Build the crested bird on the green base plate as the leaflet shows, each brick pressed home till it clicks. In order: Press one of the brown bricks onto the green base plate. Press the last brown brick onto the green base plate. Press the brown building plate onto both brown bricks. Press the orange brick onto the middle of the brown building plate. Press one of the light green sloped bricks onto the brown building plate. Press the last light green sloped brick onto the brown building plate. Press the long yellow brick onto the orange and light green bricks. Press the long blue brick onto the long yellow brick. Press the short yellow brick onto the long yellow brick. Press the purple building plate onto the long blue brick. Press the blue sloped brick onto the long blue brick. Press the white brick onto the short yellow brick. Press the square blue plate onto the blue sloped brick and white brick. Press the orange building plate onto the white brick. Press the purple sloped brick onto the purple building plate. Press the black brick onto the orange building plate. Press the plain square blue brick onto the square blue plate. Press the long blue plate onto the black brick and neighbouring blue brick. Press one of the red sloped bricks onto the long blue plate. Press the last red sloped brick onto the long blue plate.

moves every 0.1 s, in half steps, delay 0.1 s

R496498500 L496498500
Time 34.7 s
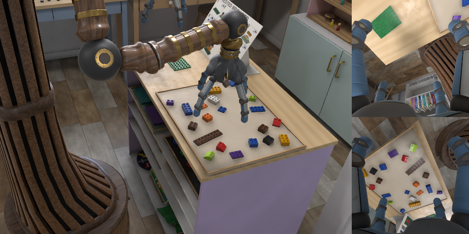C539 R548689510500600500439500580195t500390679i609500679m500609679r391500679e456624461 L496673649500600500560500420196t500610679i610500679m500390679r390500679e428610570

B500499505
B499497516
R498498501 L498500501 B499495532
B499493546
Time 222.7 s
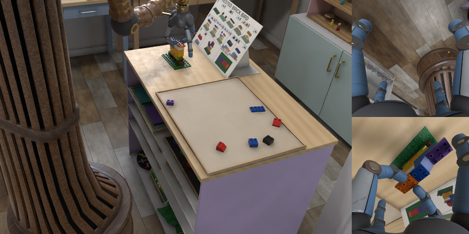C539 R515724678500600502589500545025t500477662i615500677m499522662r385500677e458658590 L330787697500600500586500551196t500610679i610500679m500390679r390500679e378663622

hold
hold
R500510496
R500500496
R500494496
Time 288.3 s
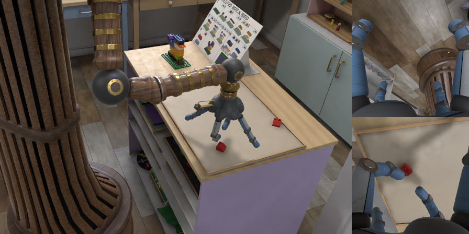C539 R555734519499600500547500588041t500470663i644500660m500530662r361500664e460656477 L330787697500600500586500551196t500610679i610500679m500390679r390500679e378663622

R499516494
R497508499
R497504499
hold
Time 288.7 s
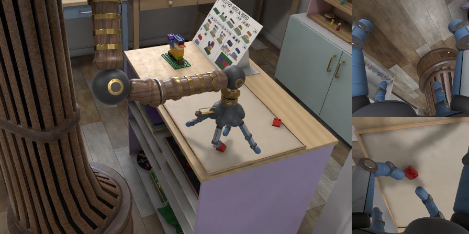C539 R555739516500600500547500588041t500470663i644500660m500530662r360500663e460656477 L330787697500600500586500551196t500610679i610500679m500390679r390500679e378663622

hold
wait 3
R496498502
hold
hold
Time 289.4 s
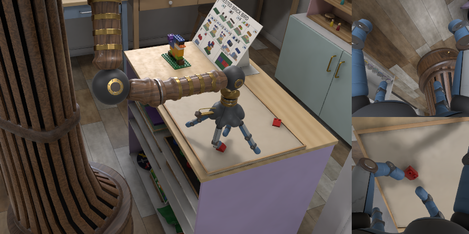C539 R555739516500600500547500588041t500470663i644500660m500530662r360500663e460656477 L330787697500600500586500551196t500610679i610500679m500390679r390500679e378663622

hold
R498512501
R500526500
R500532500
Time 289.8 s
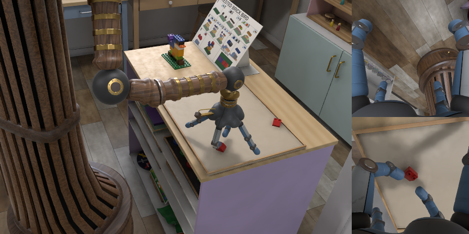C539 R555741517500600500547500588041t500470663i644500660m500530662r360500663e460656478 L330787697500600500586500551196t500610679i610500679m500390679r390500679e378663622

R497530499t500501500i502500498m500499500
R497522499t500502499m500497499r495500495
R497512499t500501500m500499500r494500495
R497504499t500503498i502500498m500496498r495500496
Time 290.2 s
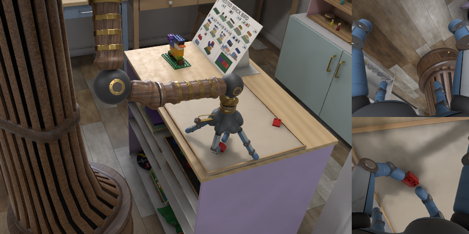C539 R556747517500600500547500588038t500471662i643500661m500529662r360500663e460657479 L330787697500600500586500551196t500610679i610500679m500390679r390500679e378663622

R497500499t500500501i504500496m500500501r495500496
Rm500501501r497500497
Rt500499501
Rt500502500i504500497m500498500
Rt500508500m500492500
Rt500512500m500488500
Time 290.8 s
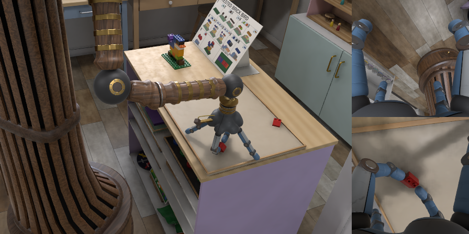C539 R555748517500600500547500588037t500472663i643500660m500529663r357500660e460657480 L330787697500600500586500551196t500610679i610500679m500390679r390500679e378663622

Rt500504498i500500499m500494497r498500498
Rt500508492i495500504m500486489r501500501
Rt500513487i492500506m500478481r505500504
Rt500514489i492500506m500478483r507500506
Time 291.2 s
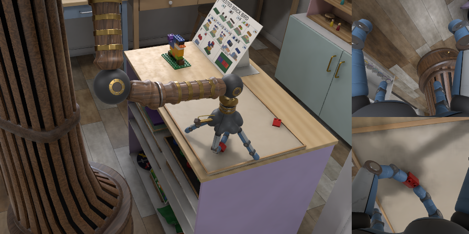C539 R555747517500600500547500588026t500477662i643500660m500523662r359500662e460657480 L330787697500600500586500551196t500610679i610500679m500390679r390500679e378663622

R497492499t500515490i492500506m500477484r508500506
R498486501i492500505r508500506
R497478503i492500505r507500505
R495470509i492500505m500477483
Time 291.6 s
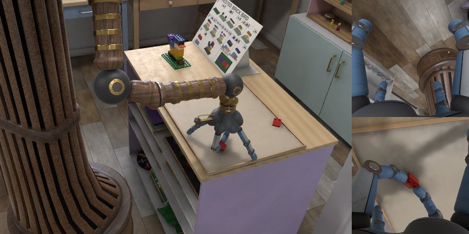C539 R555746517500600500547500588025t500478662i634500667m500523662r367500668e460657479 L330787697500600500586500551196t500610679i610500679m500390679r390500679e378663622

R491464524i493500504r502500501
R487458543500502500500i493500504
R482458566500504500500i493500504r502500501
R477460583500506500500i494500503r504500502
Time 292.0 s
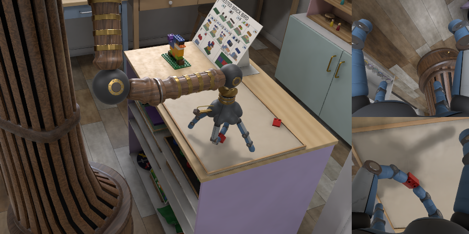C539 R554739523500600500547500588025t500478662i625500672m500523662r371500671e459657480 L330787697500600500586500551196t500610679i610500679m500390679r390500679e378663622

R471464601500508500500i494500503r505500503
R470468613500510500500i495500503r505500503
R469472620501512502500
R467474621501512502500
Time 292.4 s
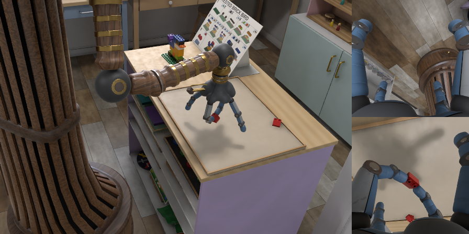C539 R548730548501600500554500584025t500478662i617500676m500523662r376500674e460663493 L330787697500600500586500551196t500610679i610500679m500390679r390500679e378663622

R466476619500512500500e513524571
R466476619500512500500e513524577
R466474619501514502500e510524588
R468474618501514502500
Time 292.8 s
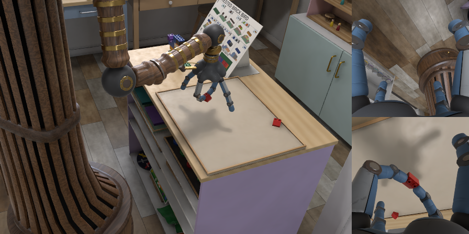C539 R541726571500600500561500579025t500478662i616500677m500523662r378500675e462668505 L330787697500600500586500551196t500610679i610500679m500390679r390500679e378663622

R469476620500514500500
R467476621500514500500
R466474619500514500500
R468474618500516500500
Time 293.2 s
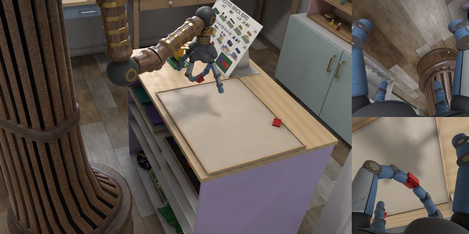C539 R535720598500600500570501572025t500478662i616500677m500523662r378500675e462672527 L330787697500600500586500551196t500610679i610500679m500390679r390500679e378663622

R468476618501516497500
R468474618501514497500
R468474618500514500500
R468474618500514500500
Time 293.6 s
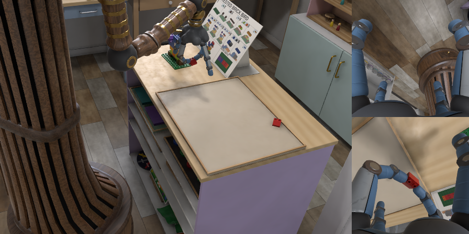C539 R528715625500600500578500563025t500478662i616500677m500523662r378500675e459671551 L330787697500600500586500551196t500610679i610500679m500390679r390500679e378663622

R468474618502514499500
R468474618502512499500e478464607
R468476618502510499500e478458607
R467478616502510499500
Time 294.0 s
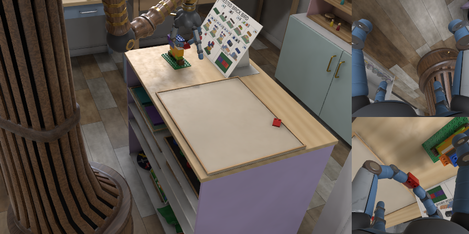C539 R521710652500600499584501554025t500478662i616500677m500523662r378500675e455665576 L330787698500600500586500551196t500610679i610500679m500390679r390500679e378663622

R473484605502510499500
R476492592502506499500
R480502573502504499500
R486510555502504499500
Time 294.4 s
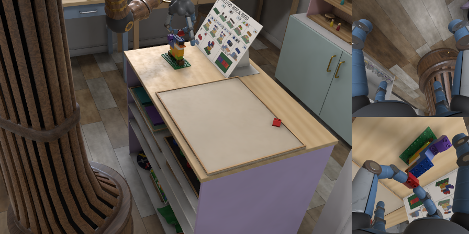C539 R514707676499600499588501548025t500478662i616500677m500523662r378500675e452655595 L330787698500600500586500551196t500610679i610500679m500390679r390500679e378663622

R492516535
R495520518
R497518503
R501510497
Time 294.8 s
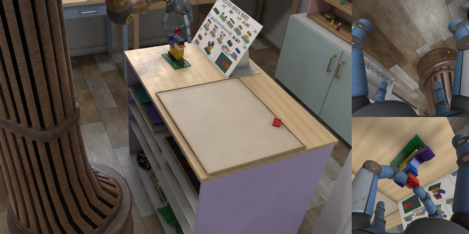C539 R512710686500600499589501546025t500478662i616500677m500523662r378500675e453651601 L330787698500600500586500551196t500610679i610500679m500390679r390500679e378663621

R500504496
hold
hold
hold
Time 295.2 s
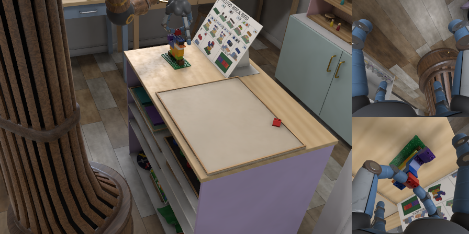C539 R512712686500600500589500546025t500478662i616500677m500523662r378500675e453652600 L330787698500600500586500551196t500610679i610500679m500390679r390500679e378663622

hold
hold
R503500497
R505500496
R502498495
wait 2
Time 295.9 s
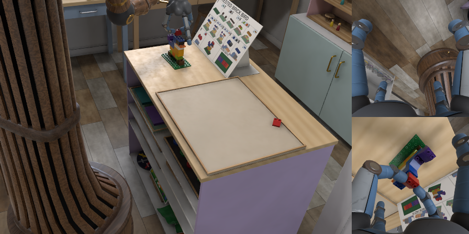C539 R512712685500600500589500547025t500478662i616500677m500523662r378500675e453652600 L330787698500600500586500551196t500610679i610500679m500390679r390500679e378663622

R501504497
R501508497499502498500
R501508497
R499504498
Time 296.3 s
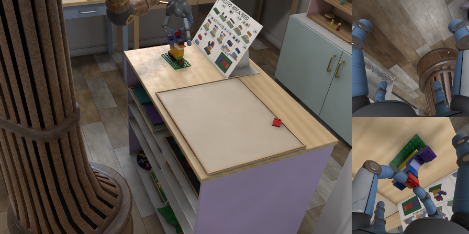C539 R512713685501600499589500546025t500478662i616500677m500523662r378500675e453652600 L330787698500600500586500551196t500610679i610500679m500390679r390500679e378663622

R499504498
R501506497
R501510497503500501500
R501512497
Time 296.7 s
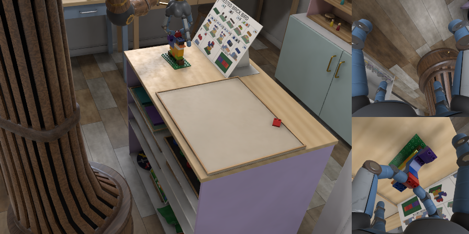C539 R512714686501600500589500546025t500478662i616500677m500523662r378500675e453652600 L330787698500600500586500551196t500610679i610500679m500390679r390500679e378663622

R500516496503500501500
R502518495
R501516497501500502500
R501516497501500502500
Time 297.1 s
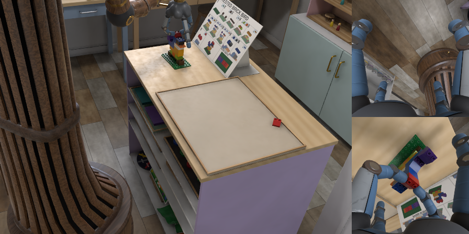C539 R512715686500600501589499546025t500478661i616500677m499523661r378500675e453652599 L330787697500600500586500551196t500610679i610500679m500390679r390500679e378663622

hold
hold
R500510496t500508496m500487493
R500502496t500501500m500499500
R500500496t500499500m500501500
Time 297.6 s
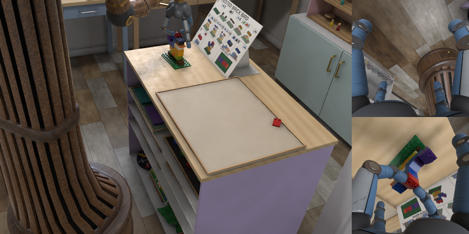C539 R512715686499600502589500546026t500477661i616500677m499523661r378500675e453653599 L330787697500600500586500551196t500610679i610500679m500390679r390500679e378663622

R501496497t500498500m500501500
Rt500498500m500502500
Rt500497500m500502500
Rt500495500i512500494m500505500r490500494
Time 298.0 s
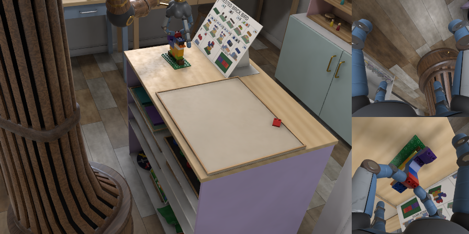C539 R512715686499600502589500546030t500475662i616500677m499525662r378500675e453653599 L330787698500600500586500551196t500610679i610500679m500390679r390500679e378663622

Ri519500489r487500491
Rt500497501i519500488m501504501r487500491
R500492496i516500489r488500491
R500482496i512500491r489500491
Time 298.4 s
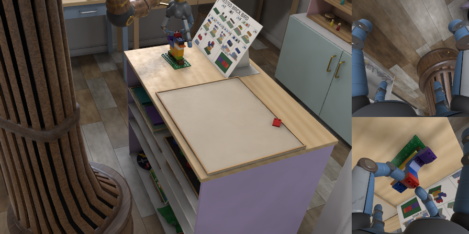C539 R512715686499600502589500546040t500470662i634500667m500530662r365500666e453653599 L330787698500600500586500551196t500610679i610500679m500390679r390500679e378663622

R504468494i509500493r491500493
R509454487
R522452470500504500500
R542460448500506500500e509504496
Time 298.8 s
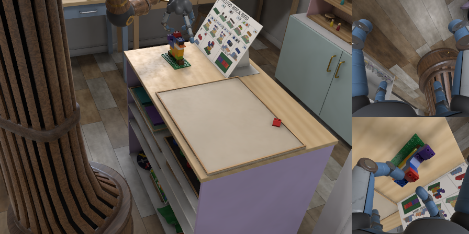C539 R513708684499600502589500546041t500469663i644500659m500530663r355500658e453653599 L330787698500600500586500551196t500610679i610500679m500390679r390500679e378663622

R562476428498510501500i501500499
R572494412498512501500
R579510404498514501500
R581520403500516500500
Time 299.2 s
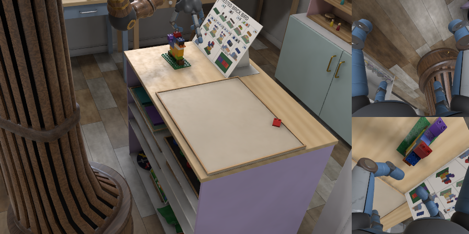C539 R525703670500600502592500540041t500469663i646500658m500530663r354500658e456656594 L330787698500600500586500551196t500610679i610500679m500390679r390500679e378663621

R579524404500518500500
R578526405499518498500
R578526405497518499500e525506482
R578526405498520501500
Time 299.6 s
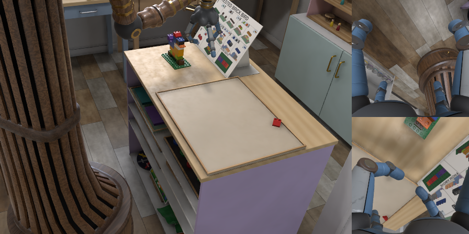C539 R543708649500600502596500527041t500469663i646500658m500530663r354500658e462660586 L330787697500600500586500551196t500610679i610500679m500390679r390500679e378663622

R577526408500522500500
R578526405499522498500
R578524405499520498500
R576524406499520498500
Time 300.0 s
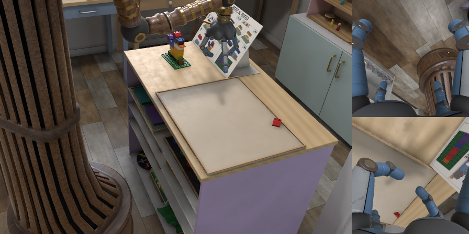C539 R561714628499600501599501512041t500469663i646500657m500530663r354500658e469661583 L330787697500600500586500551196t500610679i610500679m500390679r390500679e378663622

R577524408499522498500
R576526406499522498500e545488506
R578526405499520498500
R577524408498520496500
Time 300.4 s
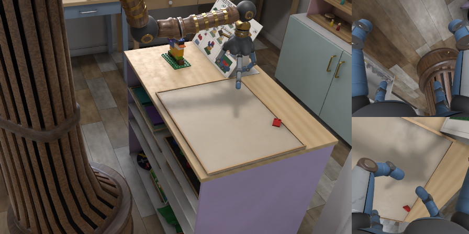C539 R578720608499600501600501495041t500469663i646500657m500530663r354500658e478659582 L330787697500600500586500551196t500610679i610500679m500390679r390500679e378663622

R578524405497520497500
R577522408499518498500
R577522408499516498500
R577524408498516496500
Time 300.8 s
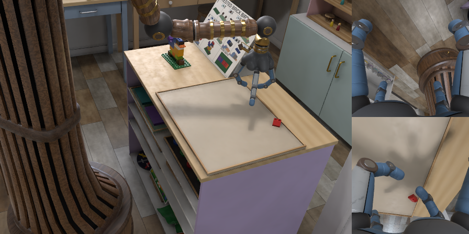C539 R596726587499600501598501480041t500469663i646500657m500530663r354500658e492655581 L330787697500600500586500551196t500610679i610500679m500390679r390500679e378663622

R572524412498514496500
R565524422499512498500
R554522436499508498500
R543518450498506496500
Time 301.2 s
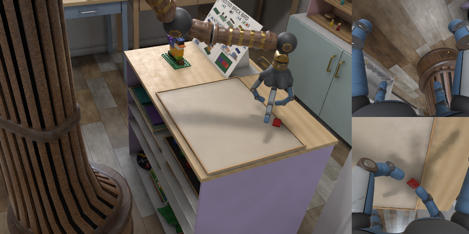C539 R612732568499600501595502470041t500469663i646500657m500530663r354500658e510648576 L330787697500600500586500551196t500610679i610500679m500390679r390500679e378663622

R530516464498504496500
R520514476
R509512485
R502508495
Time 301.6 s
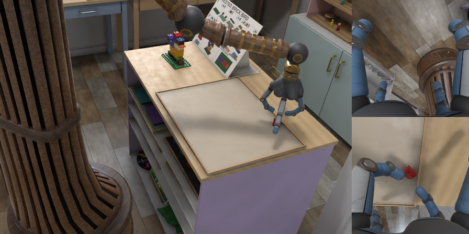C539 R619737559499600500594501467041t500469663i646500657m500530663r354500658e519644570 L330787697500600500586500551196t500610679i610500679m500390679r390500679e378663622

R500504500
hold
hold
hold
hold
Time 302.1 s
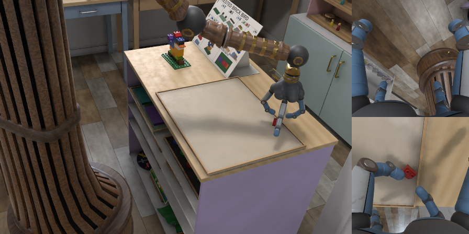C539 R620739558500600500594500467041t500469663i646500657m500530663r354500658e520644569 L330787697500600500586500551196t500610679i610500679m500390679r390500679e378663622

hold
R494496501
hold
hold
hold
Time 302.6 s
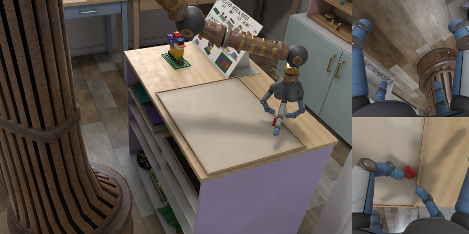C539 R620739558500600500594500467041t500469663i646500657m500530663r354500658e519644570 L330787697500600500586500551196t500610679i610500679m500390679r390500679e378663622

R493512499
R491526500
R493532499
R497530499
